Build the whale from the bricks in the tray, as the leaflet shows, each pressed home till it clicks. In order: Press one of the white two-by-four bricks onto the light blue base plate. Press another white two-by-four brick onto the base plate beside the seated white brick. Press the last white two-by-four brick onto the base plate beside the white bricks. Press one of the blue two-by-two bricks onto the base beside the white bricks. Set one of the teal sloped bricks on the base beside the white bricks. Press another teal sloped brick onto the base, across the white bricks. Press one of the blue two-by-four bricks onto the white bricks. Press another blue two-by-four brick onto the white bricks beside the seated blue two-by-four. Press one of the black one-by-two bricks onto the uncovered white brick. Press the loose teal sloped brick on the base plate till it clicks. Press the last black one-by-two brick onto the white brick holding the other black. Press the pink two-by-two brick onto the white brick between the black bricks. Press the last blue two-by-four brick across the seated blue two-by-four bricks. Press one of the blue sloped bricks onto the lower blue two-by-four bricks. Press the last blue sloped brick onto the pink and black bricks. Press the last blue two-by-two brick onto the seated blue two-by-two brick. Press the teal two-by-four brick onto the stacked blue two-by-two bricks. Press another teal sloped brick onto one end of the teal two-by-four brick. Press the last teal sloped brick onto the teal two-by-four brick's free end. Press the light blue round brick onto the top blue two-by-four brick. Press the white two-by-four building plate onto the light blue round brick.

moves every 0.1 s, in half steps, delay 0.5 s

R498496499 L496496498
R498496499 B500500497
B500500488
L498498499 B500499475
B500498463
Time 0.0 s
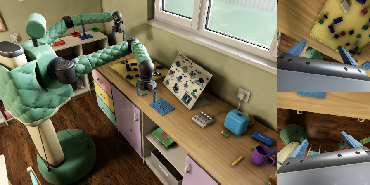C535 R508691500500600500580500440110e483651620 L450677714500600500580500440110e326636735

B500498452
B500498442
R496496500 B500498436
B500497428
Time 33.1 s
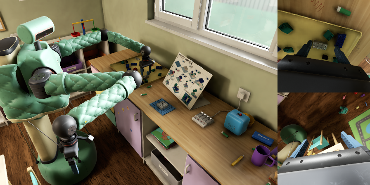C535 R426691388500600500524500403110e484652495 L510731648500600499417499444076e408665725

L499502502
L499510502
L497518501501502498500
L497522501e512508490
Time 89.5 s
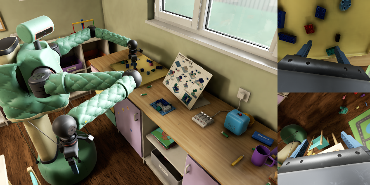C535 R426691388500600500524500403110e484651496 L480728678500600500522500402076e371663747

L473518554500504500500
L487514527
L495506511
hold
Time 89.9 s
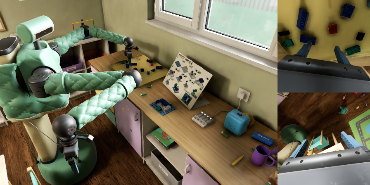C535 R425691388500600500524500403110e484651496 L470730699500600500516500401076e353664753

hold
hold
hold
hold
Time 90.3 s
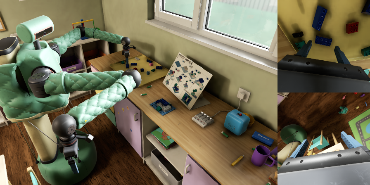C535 R425690388500600500524500403110e484651496 L465734710500600500514500401076e347665754

L500496496
hold
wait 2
L497502496501502498500
L497510496e513500497
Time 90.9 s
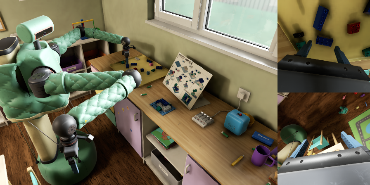C535 R426691388500600500524500403110e484651496 L465734710500600500514500401076e347665754

L499518497
L499522497
L498526499
L498524499
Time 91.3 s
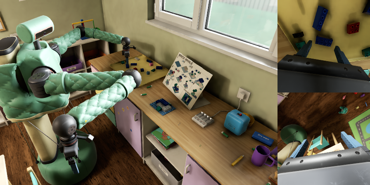C535 R426691388500600500524500403110e484651496 L465735709500600500513500401076e347665754

L498522499
L499518497
L499508497
hold
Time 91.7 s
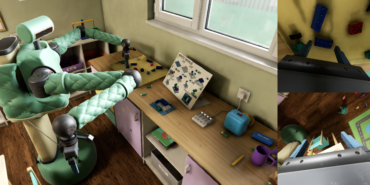C535 R426691388500600500524500403110e484651496 L465740709500600500513500401076e348666754

L498496499
hold
L498496499500500500460
L498496499500500500460
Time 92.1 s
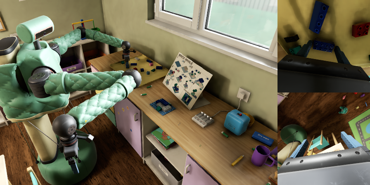C535 R426691388500600500524500403110e484651496 L465744709500600500513500401076e349667754

L498496499500500500460
L499496497500500500490
L499492497500500500490
L498470499500500500490
L500446496
L510440471500498500500e530484493
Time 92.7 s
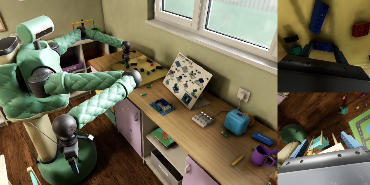C535 R426691388500600500524500403110e484651496 L465744709500600500513500401063e348667754

L521450444500496500500e553484488
L533462420500494500500
L536472404502492501500
L540474397500492500500
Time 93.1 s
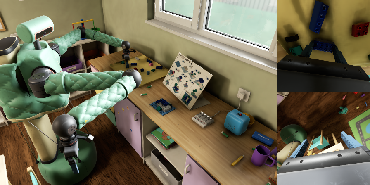C535 R426691388500600500524500403110e484651496 L465740709500600500513500401063e348666754

L537482398500492500500e590496466
L539484399500492500500e592494463
L539484399500492500500e595496458
L539488399498492499500e592504454
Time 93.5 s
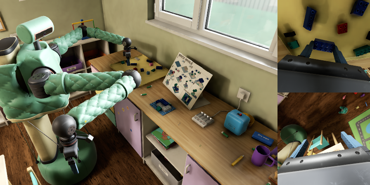C535 R426691388500600500524500403110e484652496 L471731696500600500517500401063e360663751

L541488395498492499500e595504449
L541490395500492500500e595504444
L542490398500492500500e592502441
L540492397499492497500e589504437
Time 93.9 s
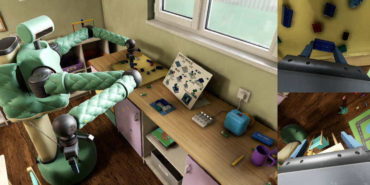C535 R426691388500600500524500403110e484651496 L480728674500600501523501403063e378662744

L539494399499492497500e585504433
L539494399500492500500e585506428
L540492397500492500500e585508424
L540494397498492499500e579508421
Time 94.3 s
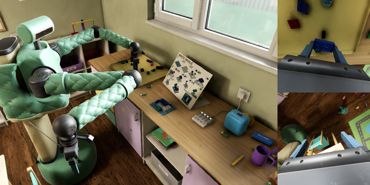C535 R426691388500600500524500403110e484651496 L490726652499600500529501404063e397661733

L540496401499492497500e576508419
L540496397499492497500e575508412
L538496401500492500500e568508411
L539496399500492500500e567508406
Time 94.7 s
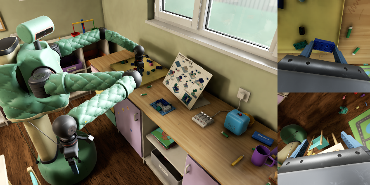C535 R426691388500600500524500403110e484651496 L499725629499600500535501406063e415661719

L540498397498492499500e564510402
L540500401499492497500e557510403
L537500402499492497500e554510400
L538500401501492498500
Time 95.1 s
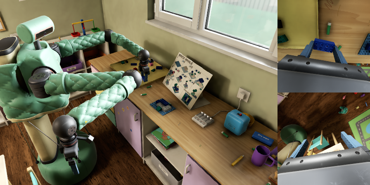C535 R426691388500600500524500403110e484651496 L509725607500600500540500408063e429661702

L540502397500492500500
L539504399498492499500
L538506401499492497500e538514383
L537508407499492497500e531512384
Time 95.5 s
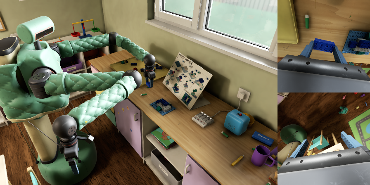C535 R426691388500600500524500403110e484651496 L518725585499600500546500411063e442662682

L535510410499492497500e525516387
L525516432499494497500
L516522459
L508506484498498499500
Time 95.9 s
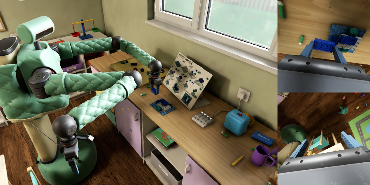C535 R426691388500600500524500403110e484651496 L528727562499600500552501414063e451663659

hold
hold
hold
hold
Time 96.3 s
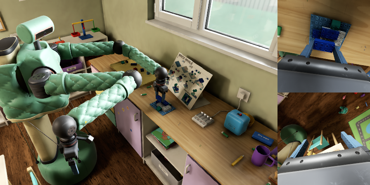C535 R426691388500600500524500403110e484651496 L535730545500600500556501417063e454666642

hold
L498498504
L497498505
hold
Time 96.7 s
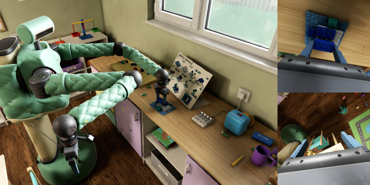C535 R426691388500600500524500403110e484651496 L535731544500600500556500417063e454666642

hold
hold
L499502502
L499508502
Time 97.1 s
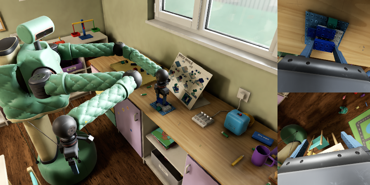C535 R426691388500600500524500403110e484651496 L535731544500600500556500417063e454666642

L497514501501500498500
L497516501
L499514502
L498512504
L498510504
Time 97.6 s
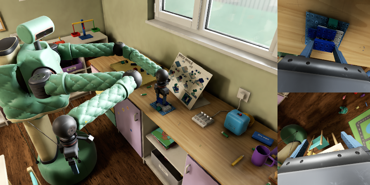C535 R426691388500600500524500403110e484651496 L536732544500600500556500417063e454667642

L499506502
L497506501
L497508501
L497512501
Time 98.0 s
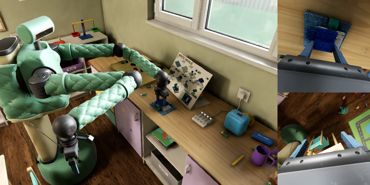C535 R426691388500600500524500403110e484651496 L536736544500600500556500417063e454669642

L497518501
L497524501
L497526501
L497512501
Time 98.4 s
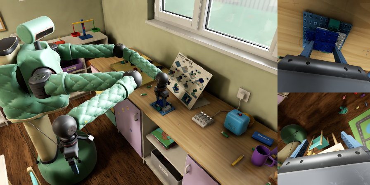C535 R426691388500600500524500403110e484651496 L536738545500600500556500417063e454670642

L497504501e501506485
L497502501e501506485
Le501508485
hold
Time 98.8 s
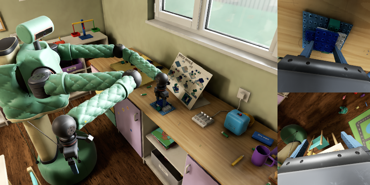C535 R425691388500600500524500403110e484651496 L536739545501600500556500417063e454671641

hold
L496502500501500503510
hold
hold
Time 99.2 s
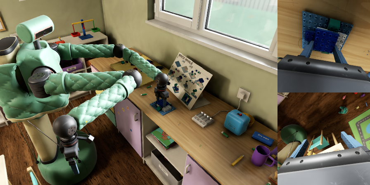C535 R426691388500600500524500403110e484651496 L536739544501600500556500417063e454670641

hold
L497492501500500500500
L497474501
L495458506
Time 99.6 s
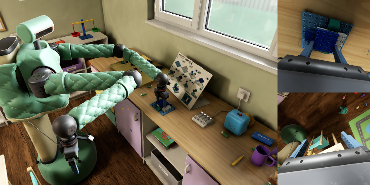C535 R426691388500600500524500403110e484651496 L536739544500600500556500417063e454670641

L487454527500502500500
L478460554e494488544
L472466580500504500500e489486568
L466474592e480492581
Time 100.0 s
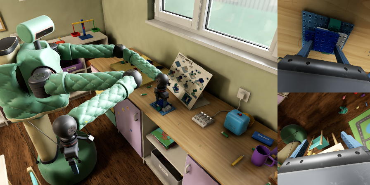C535 R426691388500600500524500403110e484650496 L536739544500600500556500417073e454670641

L463482598500504500500e477500587
L461484597500504500500e471498586
Re502510510 L461494597499504502500e470508583
L462486599499504502500e466502583
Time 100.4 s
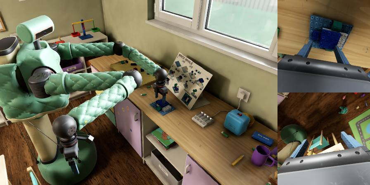C535 R426691388500600500524500403110e484651496 L533730552500600500555500417073e452665653

L459496600499506502500e462510582
L461492601500504500500e461500579
L461494601502504501500
L462496599502504501500
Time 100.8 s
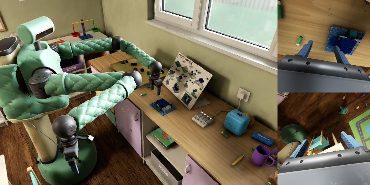C535 R426691388500600500524500403110e484650496 L524727573501600500553500415073e445662675

L462496599500504500500
L461500601499504502500e447506572
L460500599499504502500e448500566
L462500599500504500500
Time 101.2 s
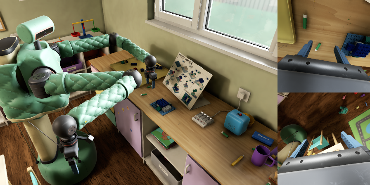C535 R426691388500600500524500403110e484651496 L516726594501600500550500413073e434662695

L461504597502504501500
L461504597502504501500
L462506599500504500500e439508555
L462510599499504502500e435508555
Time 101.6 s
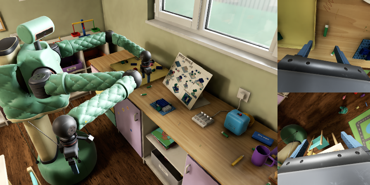C535 R426691388500600500524500403110e484651496 L508726616500600500547500412073e421662712

L463512593499504502500e442510545
L466518588500504500500e445514540
L474520565500504500500e459510529
L484520537
